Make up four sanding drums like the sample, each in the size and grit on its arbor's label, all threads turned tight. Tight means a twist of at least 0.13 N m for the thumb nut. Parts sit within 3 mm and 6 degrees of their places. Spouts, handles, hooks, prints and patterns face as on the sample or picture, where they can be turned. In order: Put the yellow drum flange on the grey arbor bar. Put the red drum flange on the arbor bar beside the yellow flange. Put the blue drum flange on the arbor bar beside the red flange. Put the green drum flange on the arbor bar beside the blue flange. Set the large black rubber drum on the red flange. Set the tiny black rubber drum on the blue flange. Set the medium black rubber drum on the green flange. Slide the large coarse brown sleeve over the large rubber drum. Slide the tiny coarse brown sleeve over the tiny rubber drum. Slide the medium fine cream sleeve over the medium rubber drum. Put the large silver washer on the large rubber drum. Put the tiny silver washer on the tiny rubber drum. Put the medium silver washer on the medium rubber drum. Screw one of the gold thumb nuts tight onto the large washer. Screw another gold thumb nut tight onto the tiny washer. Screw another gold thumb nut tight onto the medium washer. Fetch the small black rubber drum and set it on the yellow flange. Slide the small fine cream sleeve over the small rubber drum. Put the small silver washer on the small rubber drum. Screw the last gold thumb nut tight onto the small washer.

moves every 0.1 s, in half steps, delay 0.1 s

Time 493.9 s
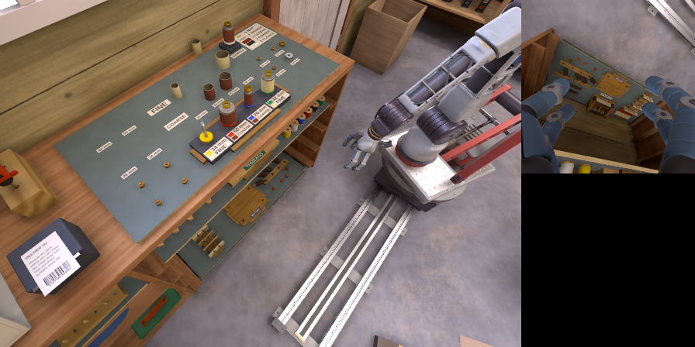C560 R593706391475597503488500401089t519447646i518552647m482553646r482448647e671578412

hold
hold
hold
hold
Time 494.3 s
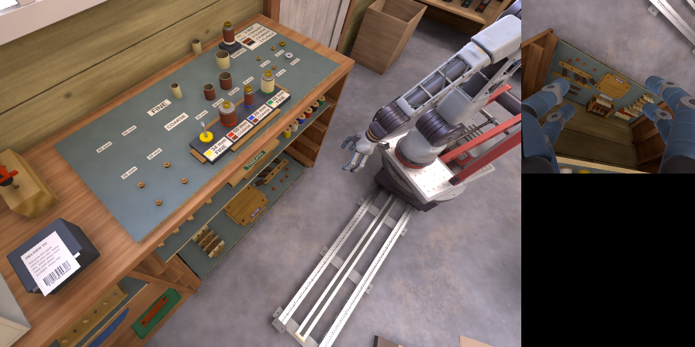C560 R592708391475597503488500401089t519447646i518552647m482553646r482448647e672582412

R491504489496504499500t500505500m500499500
R481508476493508496500t500508500i500496500m500495500r500503500
R471516461490512493500t500511500i500493500m500492500r500507500
R461522448486516492500t500510500i500490500m500489500r500510500
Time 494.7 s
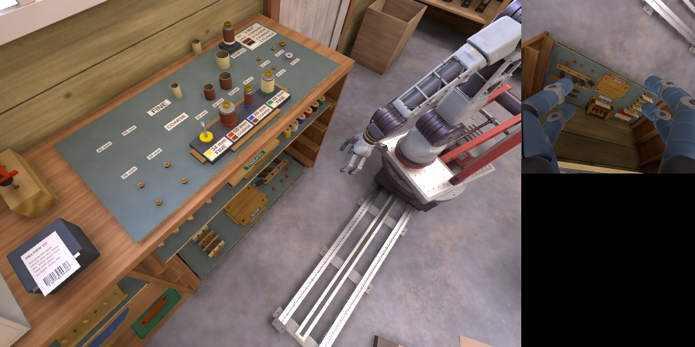C560 R589709387477597501484497401082t519453646i518551647m482550646r482449647e669582411

R452526437481520490500i500489500m500488500r500511500
R447528429480522489500i500489500m500495500r500511500
R447532426480522489500t500503500i500495500m500495500r500505500
R447534426480522489500t500504500i500496500m500496500r500505500
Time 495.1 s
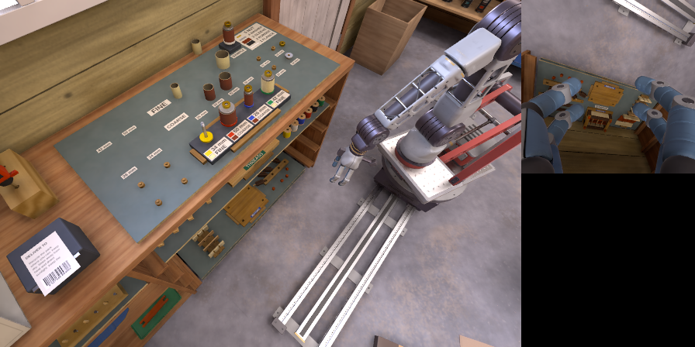C560 R579714373484598491469486406062t519461646i518538647m482540646r482461647e654586405

R447536429480522489500t500507499i500491498m500489499r500509498
R447538429480522489500t500501500i500499500m500499500r500501500
R445538430480524492500i500500501m500500501r500499500
R445538430480524492500t500498501i500503501m500503501r500497501
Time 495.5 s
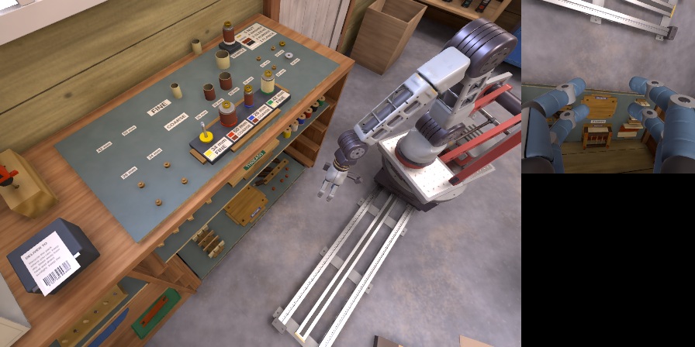C560 R568722357490597480452477415052t519466646i518534646m482534646r482466646e637593397

R445540430480522492500
R444542432479522490500
R444544434479524490500
R442544436480524492500
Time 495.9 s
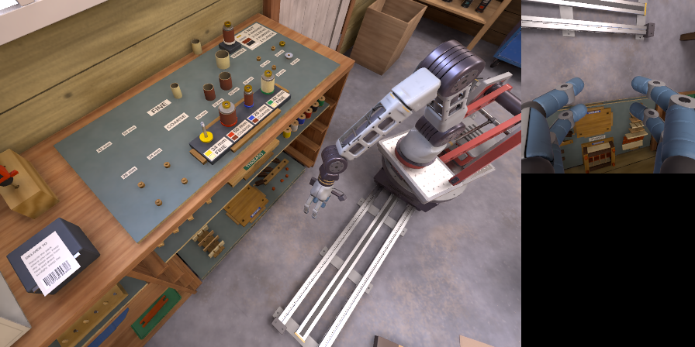C560 R556731342492594468437470429056t519464647i518536647m482536647r482464647e623602390

R441544437480524492500
R440546439480524492500
R440546442480524492500
R438548443479526493500
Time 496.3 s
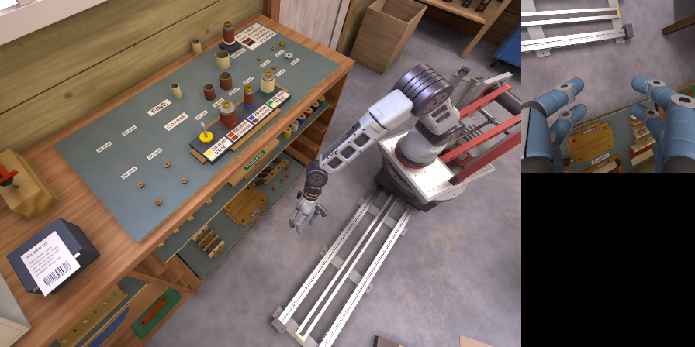C560 R543740328491590456423466446056t519464647i518536647m482536647r482464647e610615384

R434548447477526492500
R434550450477526492500
R433550454477528492500
R431550456476528493500
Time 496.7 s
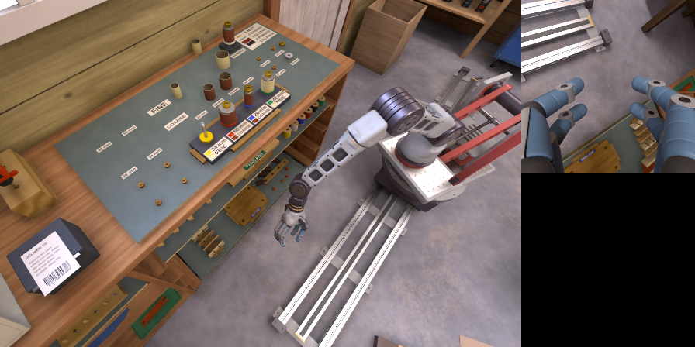C560 R529750317488583445413465467056t519464647i518536647m482536647r482464647e599630379

R427552460476528493500
R426554464474530495500
R426554470474532495500
R425554474473532493500
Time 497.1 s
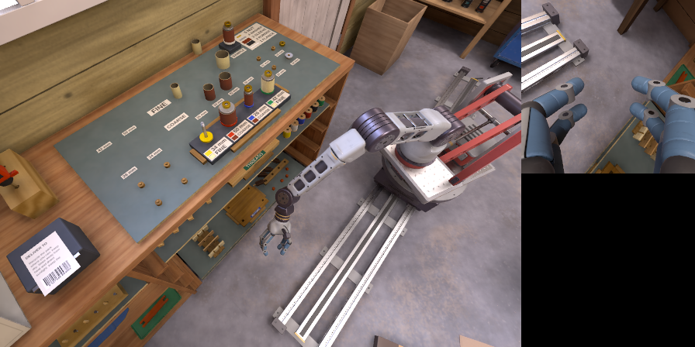C560 R514761308479573435406466493056t519464647i518536647m482536647r482464647e590648376

R422556480472532495500
R421558487469532495500
R424560496469534495500
R424562504467536496500
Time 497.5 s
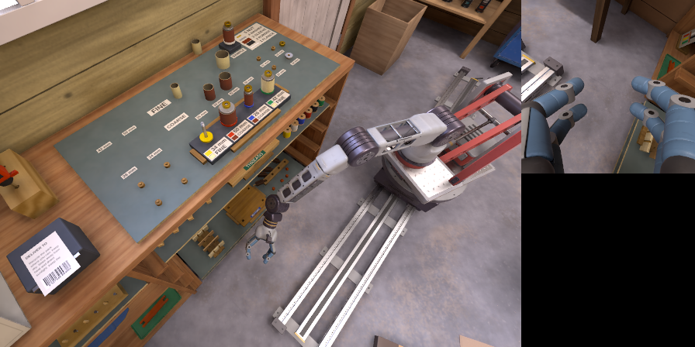C560 R497773304466560427406473521056t519464647i518536647m482536647r482464647e584669375

R424562513465538496500
R427562524463538495500
R433562535463540495500
R438562543462540496500
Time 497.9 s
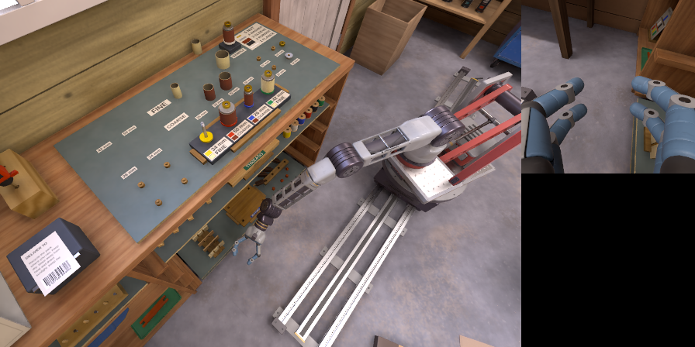C560 R481786307449543426415486551056t519464647i518536647m482536647r482464647e581695378

R450558549463538498500
R461550552467534499500
R474536544475526500500
R485528536482518499500
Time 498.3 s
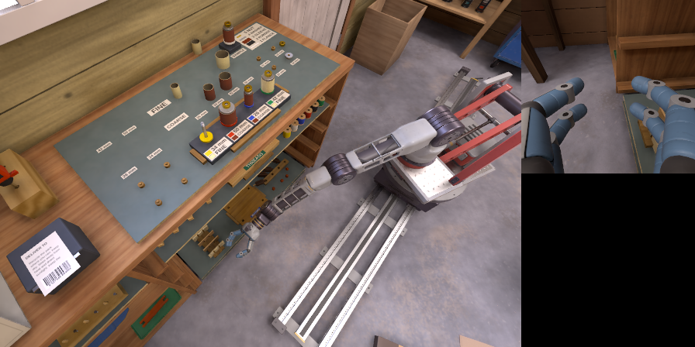C560 R471796317431527433431503572056t519464647i518536647m482536647r482464647e585719383

R490516521489512500500
R495508511493508502500
R499502504
R500502503
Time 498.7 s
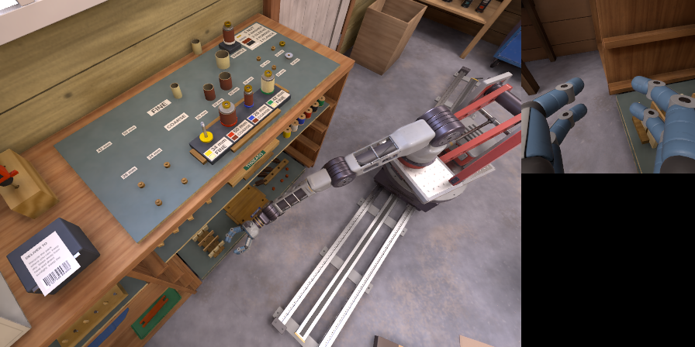C560 R469799322426522436436509577056t519464647i518536647m482536647r482464647e587729385

hold
hold
E498501
E483503
E454508
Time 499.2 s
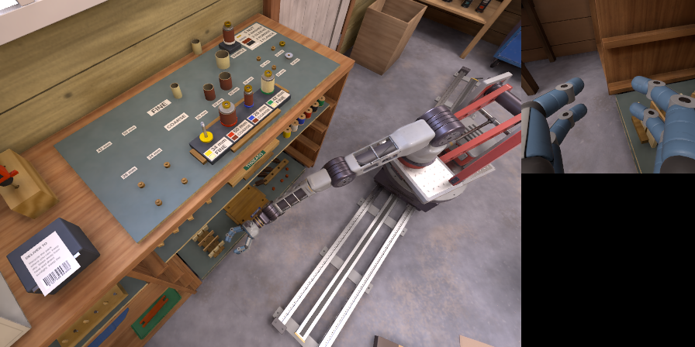C560 R469799322426522436437509577056t519464647i518536647m482536647r482464647e587729385

E419513
E388518
E371520
E368521
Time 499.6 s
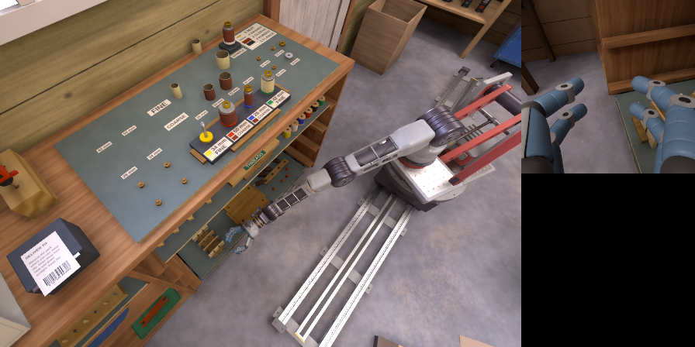C560 R469799322426522436437509577056t519464647i518536647m482536647r482464647e587729385

E383519
E412514
E448508
hold
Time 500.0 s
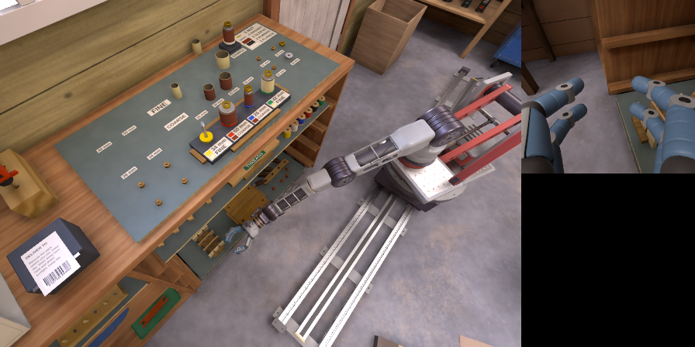C560 R469799322426522436437509577056t519464647i518536647m482536647r482464647e587729385

hold
hold
hold
hold
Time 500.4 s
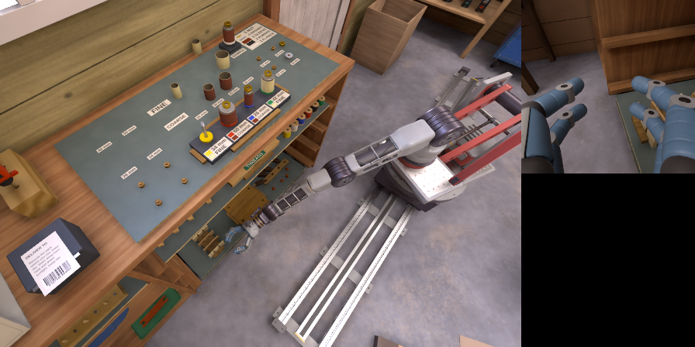C560 R469799322426522436437509577056t519464647i518536647m482536647r482464647e587729385

hold
Rt500486500i500515500
Rt500483500i500516500
Rt500484500i500516500
Rt500482498i500516498
Rt500479495i500516497
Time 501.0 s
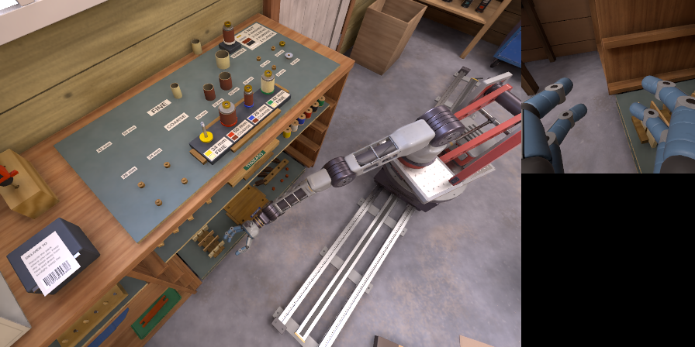C560 R469799322426522436437509577085t519449647i518550647m482536647r482464647e587729385

Rt500481496i500516497
Rt500486497i500516496
Rt500491498i500516495
Rt500491498i500514495
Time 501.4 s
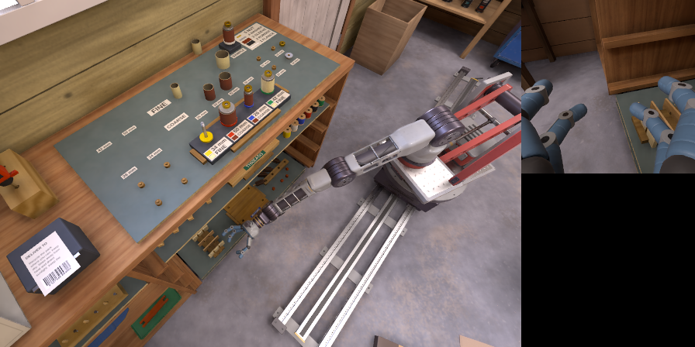C560 R469799322426522436437509577126t519426643i518569644m482536647r482464647e587729385

Rt500491497i500511496
Rt500492497i500508497
Rt500492496i500507497
Rt500495498i500505498r500501500
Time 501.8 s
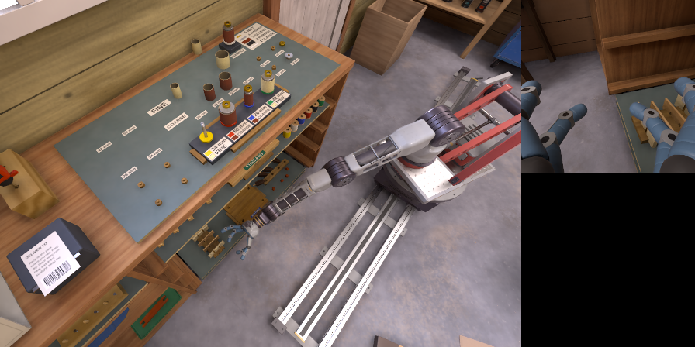C560 R469799322426522436437509577126t519415640i518584639m482536647r482464647e587729385

Rt500516509i500493506m500496502r500504502
Rt500548519i500463517m500489506r500512506
Rt500578515i500441519m500479508r500521508
Rt500594495i500432512m500478506r500522506
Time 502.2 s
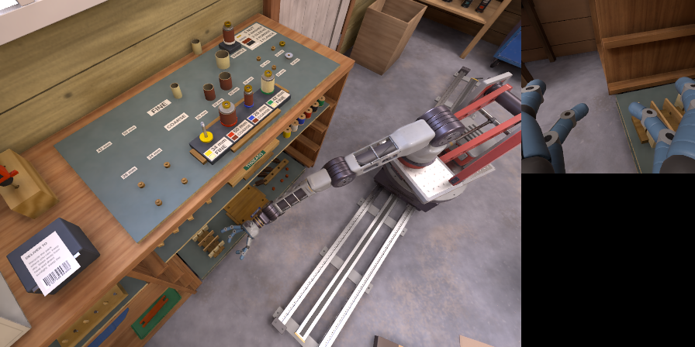C560 R469799322426522436437509577126t519429648i518579644m482533649r482467649e587729385

Rt500586475i500450503
Rt500555474i500472499m500491500r500509500
Rt500523486i500494499m500495500r500505500
Rt498511492i500483496m500494497r500506497
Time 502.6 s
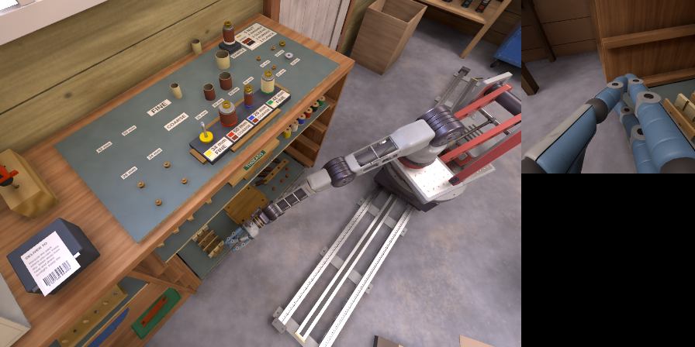C560 R469799322426522436437509577000t519520646i518529658m482513656r482487656e587729385

Rt491497499i500476485m500492485r500508486
Rt487484502i500478466m500495467r500504467
Rt485480501i500482456m500504459r500496459
Rt490482501i500490461m500505466r500495466
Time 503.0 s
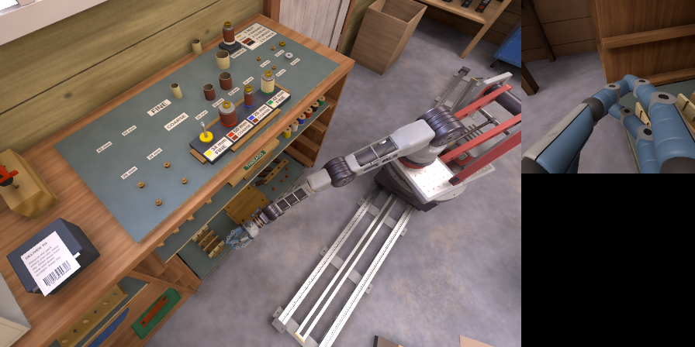C560 R469799322426522436437509577000t511517645i518523649m482506643r482494643e587729385

Rt495492500i500501479m500503484r500497484
Rt497496500m500504497r500496497
Rt498499500i500501497m500502497r500498497
Rt499500500
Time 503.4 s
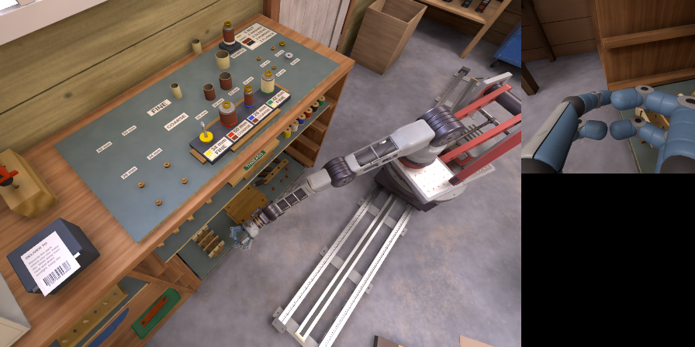C560 R469799322426522436437509577000t501499646i518512610m482510612r482490612e587729385

R499498506500498502500
R497494514498496504500t500501500
R497492526497492506500i500499499
R496488535497490508500
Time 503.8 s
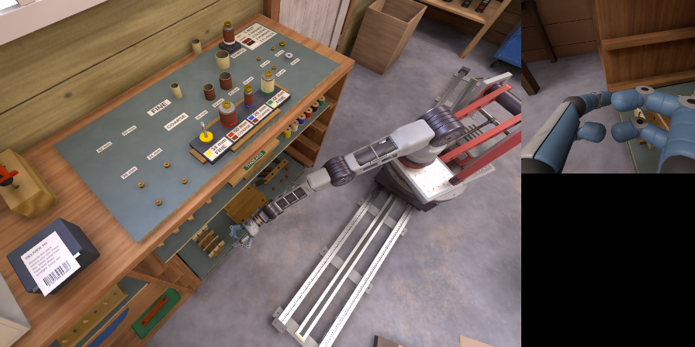C560 R469799324427520435435508575000t500500646i518512609m482511608r482489608e587729386

R498488542497488510500
R501486546497486512500
R507490550497486510500
R509490551497484510500
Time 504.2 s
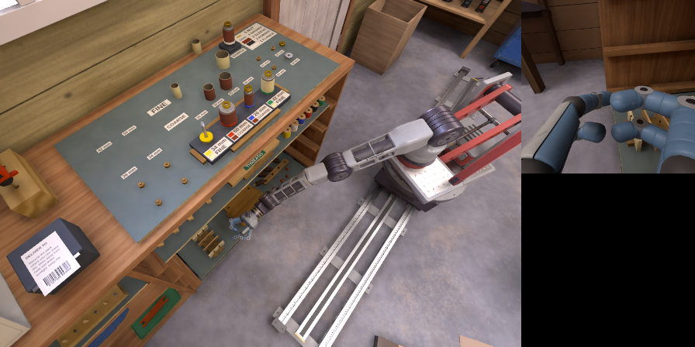C560 R469796333432513428428504569000t500500646i518511608m482511608r482489608e586732393

R513492549497484510500
R517500551497484508500
R519496550497482506500
R523500552498482504500
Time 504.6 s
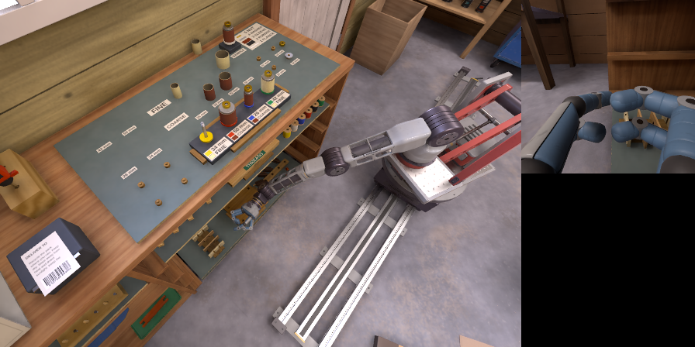C560 R472794343440507420420501560000t500500646i518511608m482511608r482489608e586735402

R527500551498482504500
R529502551498482504500
R534508553500480502500
R538508554500480502500
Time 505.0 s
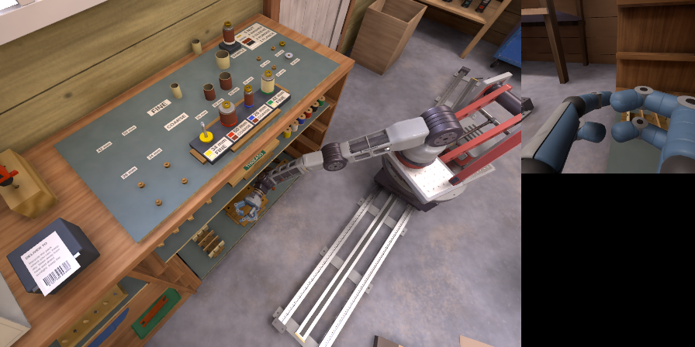C560 R478795354451505413413499549000t500500646i518511608m482511608r482489608e587738410

R540510554500480500500
R542510554500482498500
R542512552502482498500e506508536
R537508546502484498500e507514531
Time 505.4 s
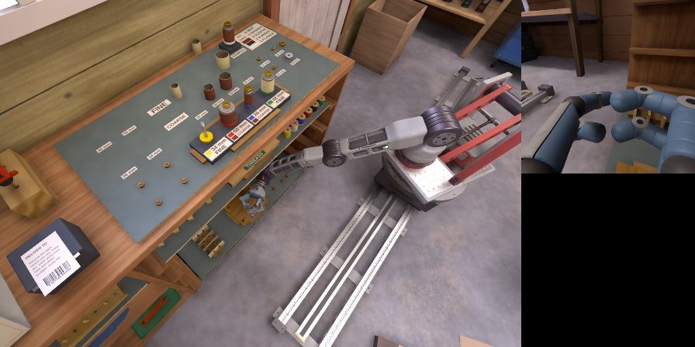C560 R487797365463506407407499537000t500500646i518511608m482511608r482489608e589742419

R532510537502488498500e507514525
R523504528500490498500e506502516
R516502516
R509504509500496500500
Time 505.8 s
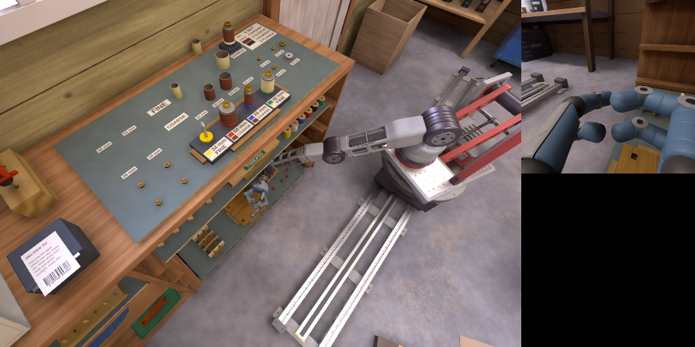C560 R493799373471507405404500529000t500500646i518511608m482511608r482489608e590743424

hold
hold
hold
R500500500
hold
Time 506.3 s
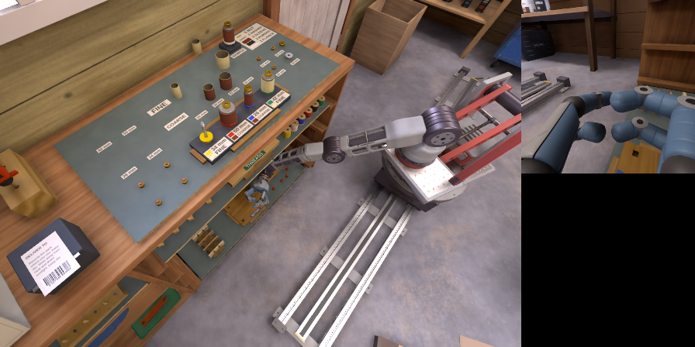C560 R494799373472507404404500528000t500500646i518511608m482511608r482489608e591744425

B504502499
B514506496
B528513492
B540519488
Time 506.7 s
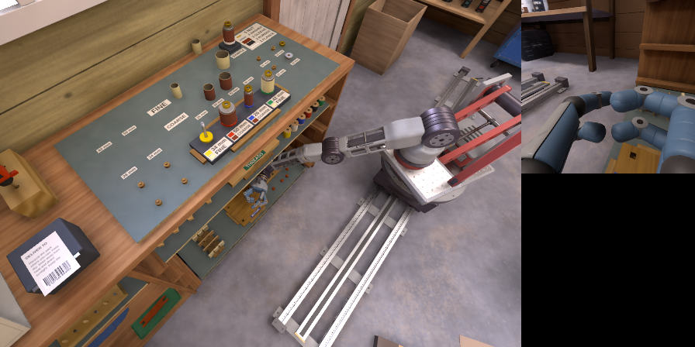C560 R491799372471507404404500529000t500500646i518511608m482511608r482489608e589744424

B549523485
B551525484
B548524486
B540520488
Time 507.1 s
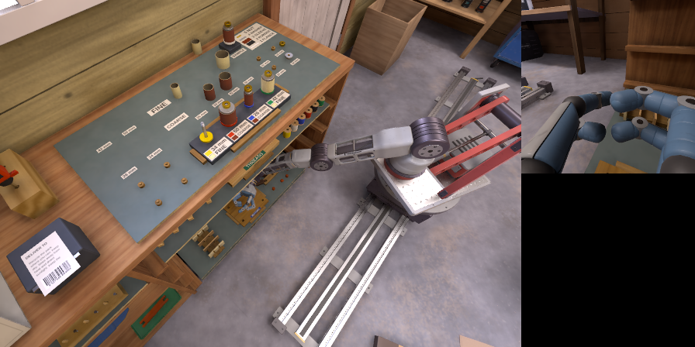C560 R473799366467507406406500533000t500500646i518511608m482511608r482489608e575744414

B528515491
B514508495
B507504496
B511506491
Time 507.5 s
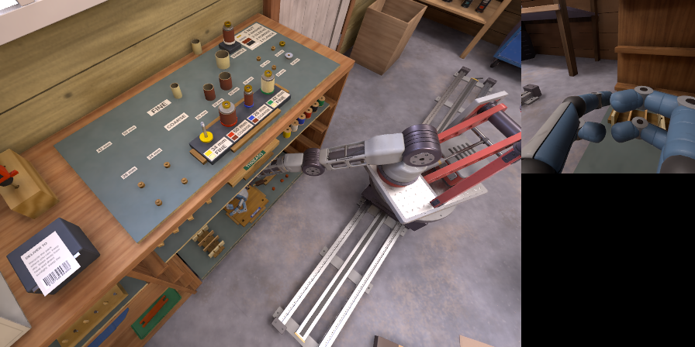C560 R464799363465507407406500535000t500500646i518511608m482511608r482489608e565744407

B523512482
B535520474
B545527467
B551531462
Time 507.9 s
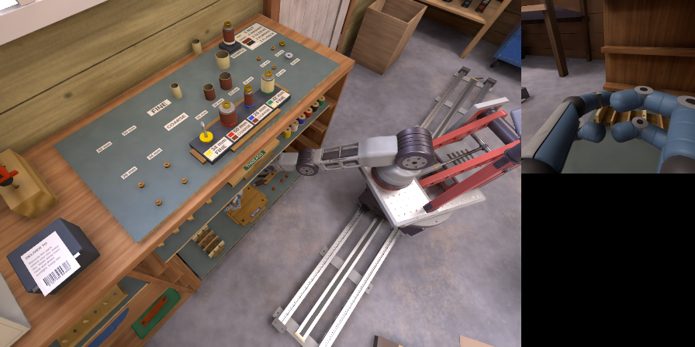C560 R453799368460507409409500540000t500500646i518511608m482511608r482489608e558744407

B554535458
B553537458
B551537459
B545535462
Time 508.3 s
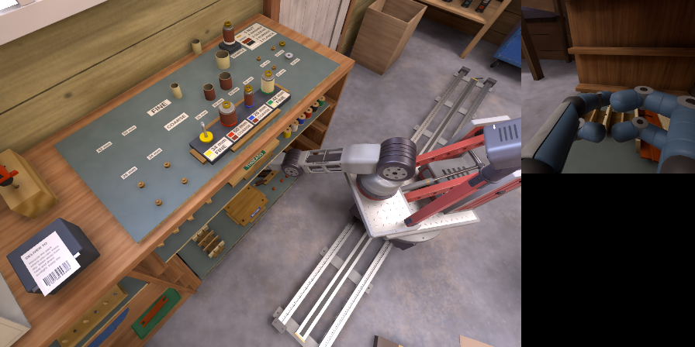C560 R433799379449507414414500551000t500500646i518511608m482511608r482489608e542744405

R500500500 B538532467
B529526474
B520519482
B510510491
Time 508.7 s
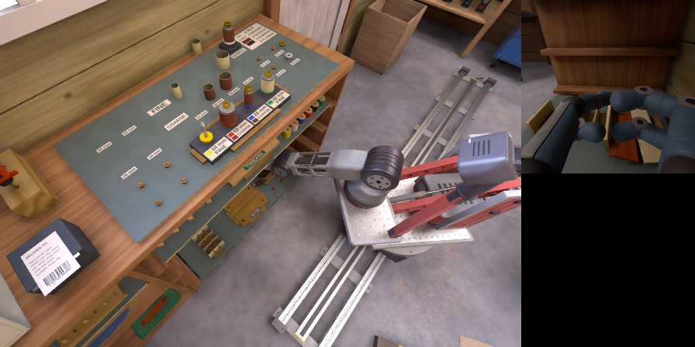C560 R420799388441507419419500559000t500500646i518511608m482511608r482489608e530744404

hold
hold
hold
hold
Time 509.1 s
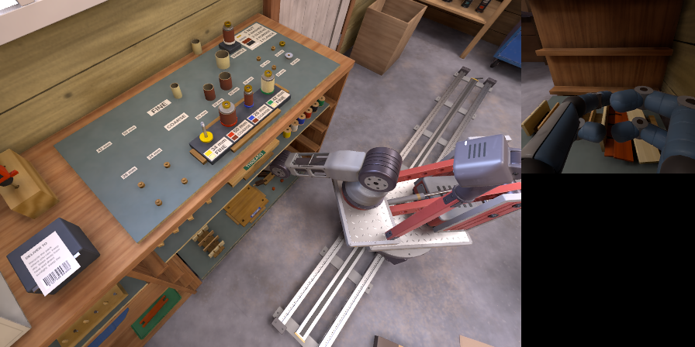C560 R419799389441507420420500559000t500500646i518511608m482511608r482489608e528744404

hold
Rm500494502r500506502
hold
Rm500500504r500499504
Rm500507506r500493506
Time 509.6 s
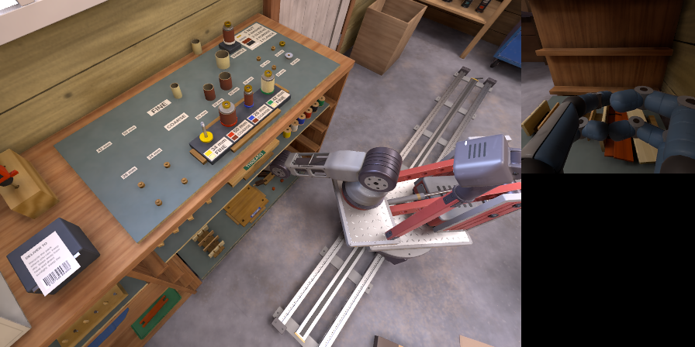C560 R419799389441507420420500559000t500500646i518511608m482508610r482492611e528744404

Rm500508506r500492506
Rm500506506r500494506
Rm500504505r500496505
Rm500502505r500497504
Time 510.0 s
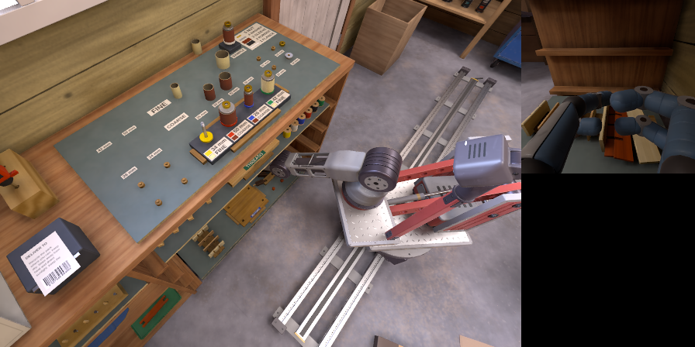C560 R419799389441507420420500559000t500500646i518511608m482515617r482485618e528744404

Rm500502504r500498504
Rm500502504r500498504
Rm500503504r500498504
Rm500503504r500498504
R501500502m500503504r500497504
R501502511500502500500m500503504r500497504e500490504
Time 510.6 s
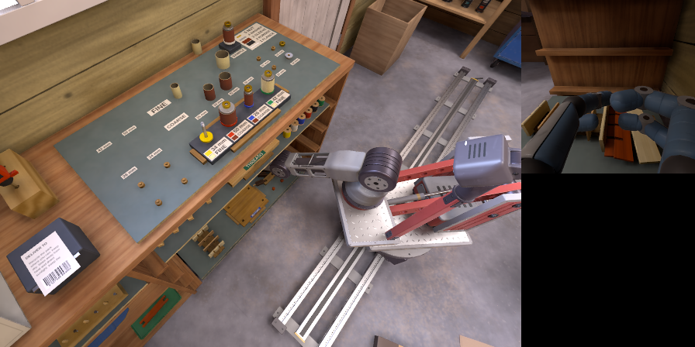C560 R419799389441507420420500559000t500500646i518511608m482519625r482481625e528744404

R502504523503504501500m500503504r500497504e497486512
R505506538505506502500m500503504r500497504e504494518
R507508550507508501500m500503504r500497504
R510508562508510503500m500503504r500497504
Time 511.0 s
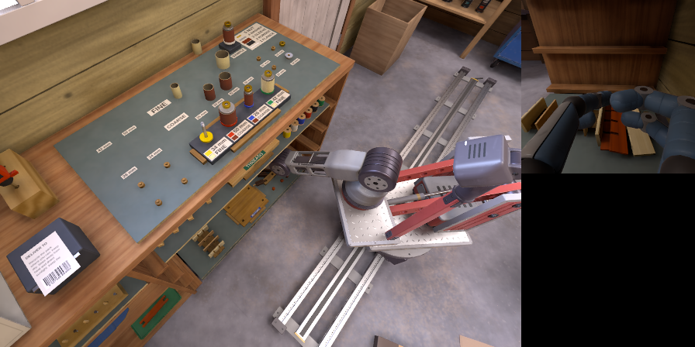C560 R420800394438508422421498562000t500500646i518511608m482523630r482477630e528743406

R512510570508510503500m500503504r500497504
R515512571510510502500m500504503r500496503e522510527
R516514573510512502500m500504503r500496503e520504528
R516508573508512503500m500504503r500496503e516494528
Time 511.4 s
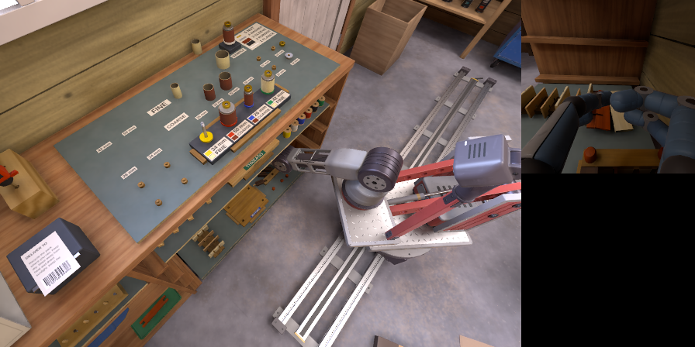C560 R422802407433512427426493567000t500500646i518511608m482527634r482473635e532743412

R519510571507512501500m500504503r500496503e519502531
R519510571510512502500m500504503r500496503e518498531
R521512570510510502500m500504503r500496503e520502523
R523510569509510500500m500504503r500496503e519500526
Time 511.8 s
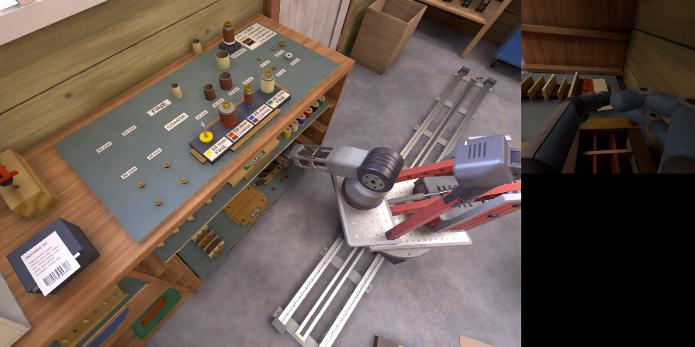C560 R426804423426515434432488573000t500500646i518511608m482532638r482468638e535742418

R525512570509512500500m500504503r500496503e520502528
R523508569510512502500m500504503r500495502e519498526
R528512566509510500500m500505502r500495502e523504524
R526510563509510500500m500505502r500495502e520502523
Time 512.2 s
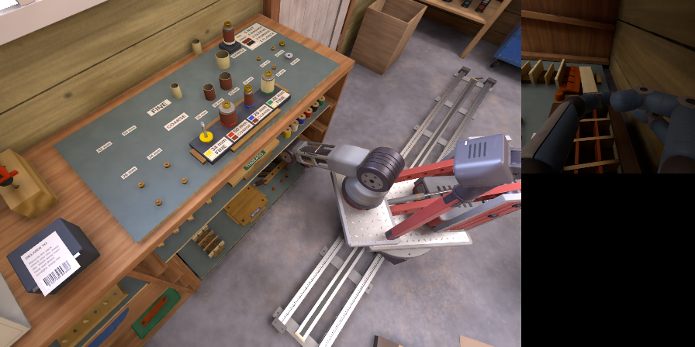C560 R431807438421519441438482577000t500500646i518511608m482537642r482462642e540743423

R523508556509508500500m500505502r500495502
R518508542506506499500m500505502r500495502e513496514
R515506531504506500500m500505502r500495502e509500513
R510504520m500505502r500495502e506498508
